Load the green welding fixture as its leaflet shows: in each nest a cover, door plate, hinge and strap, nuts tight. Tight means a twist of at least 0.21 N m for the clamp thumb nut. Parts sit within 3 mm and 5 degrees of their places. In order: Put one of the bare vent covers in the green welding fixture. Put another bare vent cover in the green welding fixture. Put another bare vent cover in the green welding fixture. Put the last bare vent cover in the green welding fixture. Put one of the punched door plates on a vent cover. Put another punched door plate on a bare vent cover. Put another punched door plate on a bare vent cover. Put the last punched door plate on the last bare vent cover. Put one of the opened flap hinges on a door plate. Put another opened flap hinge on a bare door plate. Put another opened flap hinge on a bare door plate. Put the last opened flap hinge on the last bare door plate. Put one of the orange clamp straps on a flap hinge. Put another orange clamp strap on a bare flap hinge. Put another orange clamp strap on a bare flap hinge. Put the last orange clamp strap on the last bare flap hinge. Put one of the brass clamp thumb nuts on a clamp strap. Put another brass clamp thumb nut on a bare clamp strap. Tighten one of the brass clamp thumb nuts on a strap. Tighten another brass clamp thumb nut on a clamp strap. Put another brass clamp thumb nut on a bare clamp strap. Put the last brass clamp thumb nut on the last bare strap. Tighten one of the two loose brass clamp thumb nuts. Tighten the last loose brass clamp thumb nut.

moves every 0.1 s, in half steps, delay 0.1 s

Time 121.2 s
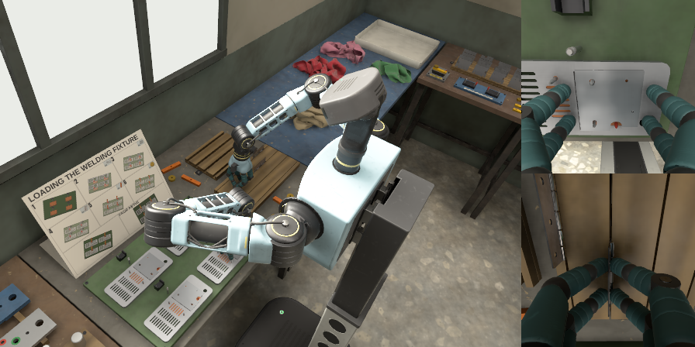C544 R506779519500600500583500444000t519494632i519509632m481508631r481493632e568685541 L506781447499600501557500582074t519546631i519455631m481456631r481546631e463690394

Rt500515491i500479487m500479488r500522486 Lm500497500
Rt500515491i500478486m500478487r500522486
Rt500514492i500478487m500479488
Rt500514493r500521487
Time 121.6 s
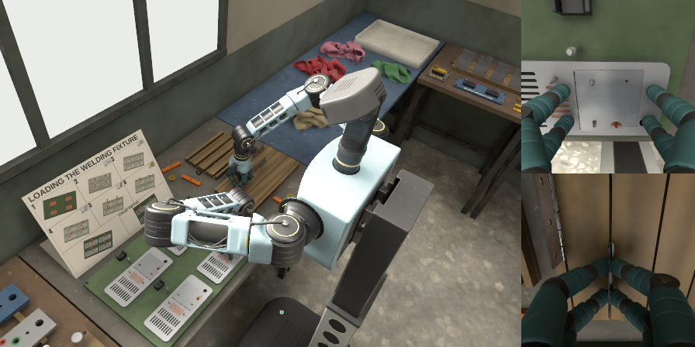C544 R506779519500600500583500444000t519496630i519507630m481507630r481495630e568686541 L506781447500600501557500582075t519546631i519455631m481454631r481546631e463690394

hold
Li500498500
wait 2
R500472498498502500500 L500480498t500509500i500489500m500489500r500510500e498482500
R502444498492506499500 L500454500i500487500m500487500r500512500
R503420494468522495500 L500420502502490500500i500492500m500491500r500508500
R508410489443542488500 L501396508500478500500i500499500m500498500r500502500
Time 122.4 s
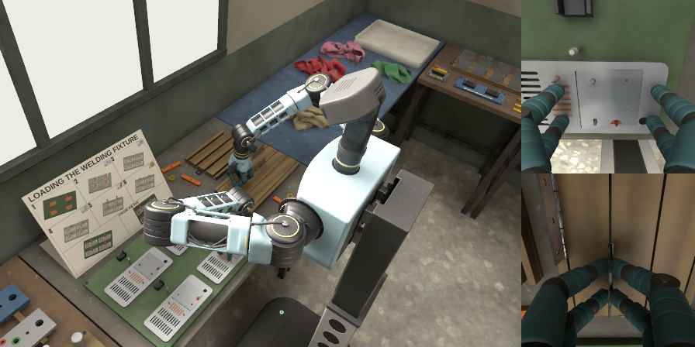C544 R506776518500600499582499443000t519495630i519507630m481507630r481495630e569684542 L506779447500600501557499582090t519552632i519446632m481446631r481553631e463688394

R512414480421558485500 L502384527500454500500m500502500
R510424475408566482500 L498382546498430500500
R511434471402568481500 L497392564498412500500
R511442469400570481500 L496404574498402498500e510462546
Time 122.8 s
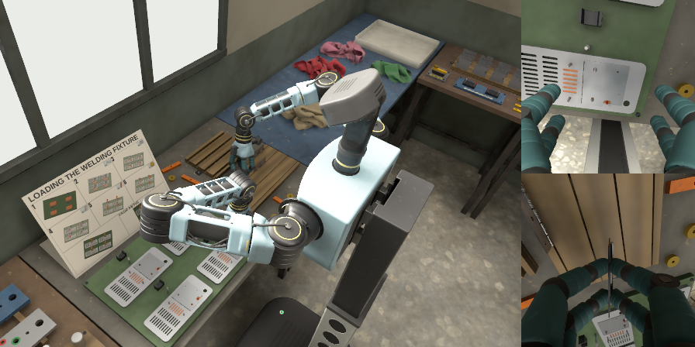C544 R507762515501592460561468428000t519495630i519507630m481507630r481495630e580686546 L505760451499600501535499594093t519554631i519445632m481445631r481555631e463679394

R512446467400570481500 L495416580500396498500
R512452464400570481500 L496424583500394498500
R511454459400570481500 L496430586500394500500
R512456455400572481500 L495434590500396500500
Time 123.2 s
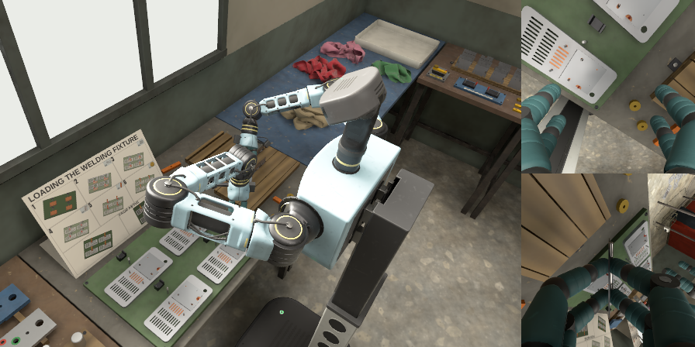C544 R508755509489566425535432435000t519495630i519507630m481507630r481495630e587691547 L504749462499600500489500599093t519554631i519445632m481445631r481555631e464675399

R509458449400572479500 L494434596500396500500
R504460440404570480500 L493436602500400500500
R492470430416560482500 L494442598502416500500
R480478426431548486500 L494452586502434500500
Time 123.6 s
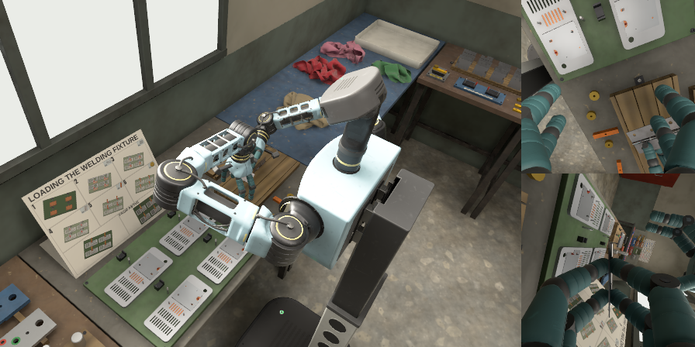C544 R509747501462524411509405470000t519495630i519507630m481507630r481495630e598699546 L504739477499600499438500579093t519554631i519445632m481445631r481555631e468672410

R479488442455532490500 L496468558502458500500
hold
hold
hold
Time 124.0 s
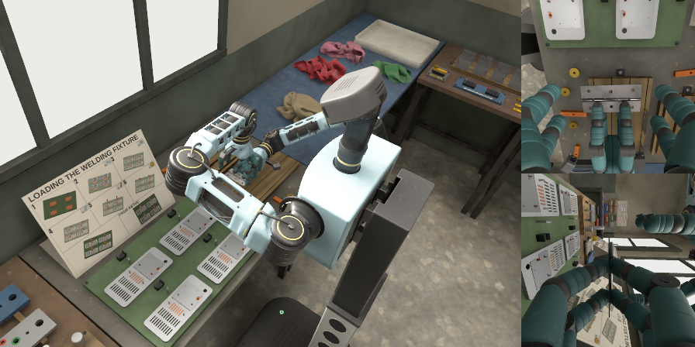C544 R505744492444501417500400499000t519495630i519507630m481507630r481495630e602705544 L503733488500600499418500557093t519554631i519445632m481445631r481555631e473670418

hold
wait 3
R501498496
R501498494t500513493m500478487
hold
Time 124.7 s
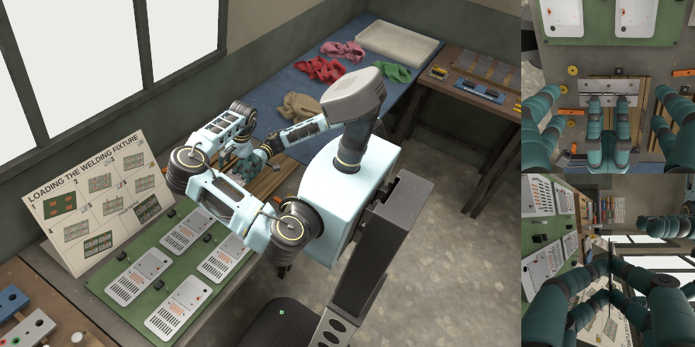C544 R505744492443500418500400500000t519495630i519507630m481507630r481495630e603705544 L503733488500600500418500557093t519554631i519445632m481445631r481555631e473670418

R501498496
hold
hold
L501522496502500498500
L501544496502498498500
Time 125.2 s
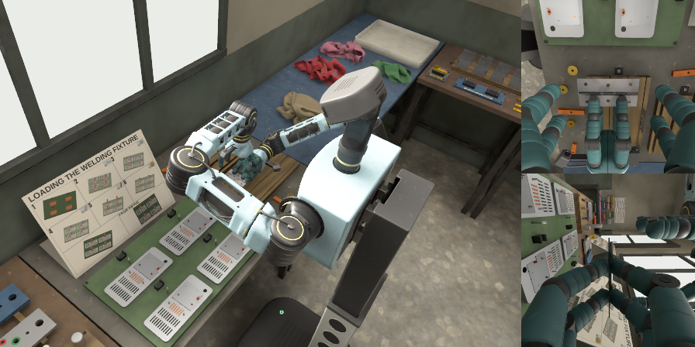C544 R505744492443500418500400500000t519495630i519507630m481507630r481495630e603705544 L503733488500600500418500557093t519554631i519445632m481445631r481555631e473670418

L501558496
L501556496
L500538498
hold
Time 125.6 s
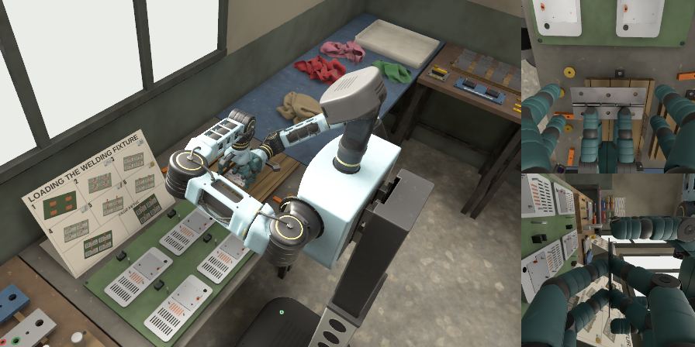C544 R505744492443500418500400500000t519495630i519507630m481507630r481495630e603705544 L503741488500600500417500556093t519554631i519445632m481445631r481555631e473674419

L502508498
hold
hold
hold
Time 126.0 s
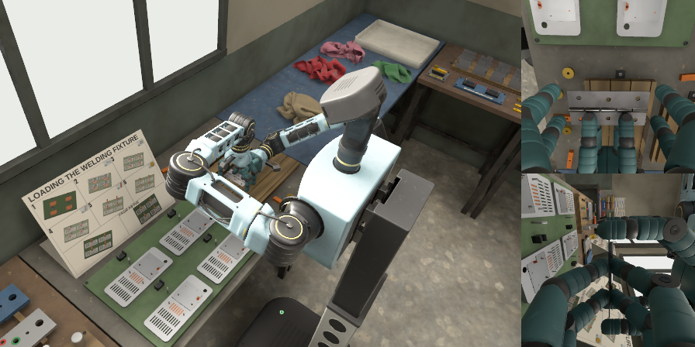C544 R505744492443500418500400500000t519495630i519507630m481507630r481495630e603705544 L503742489500600500417500556093t519554631i519445632m481445631r481555631e473674419

Lt500495500i500505500m500506500r500495500
Lt500489500i500511500m500512500r500489500
L501498496t500489500m500512500r500489500
Lt500491500i500510500m500510500r500489500
Lt500502500i500499500m500499500r500501500
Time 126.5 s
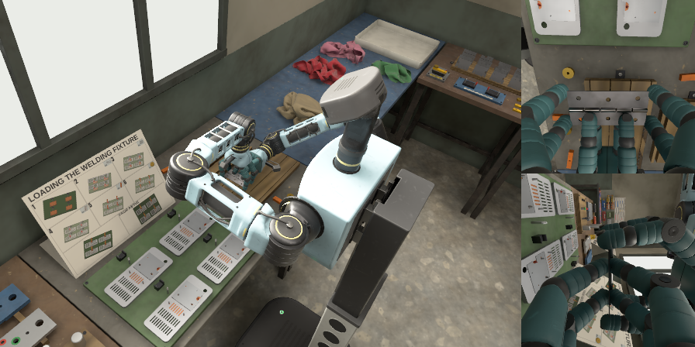C544 R505744492444500417500400500000t519495630i519507630m481507630r481495630e603705544 L503743488500600500417500556076t519546631i519454631m481454631r481546631e473674419

Lt500497500i500504500m500505500r500496500
Lm500506500
Li500504500
hold
Rt500512494i500478487
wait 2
Rt500506497i500488494m500488494r500511494
Rt500501500i500501500m500501500r500501500
Rt500498500i500502500m500502500r500498500
Rt500496500i500504500m500504500r500496500
Rt500492500i500506500m500506500r500491500
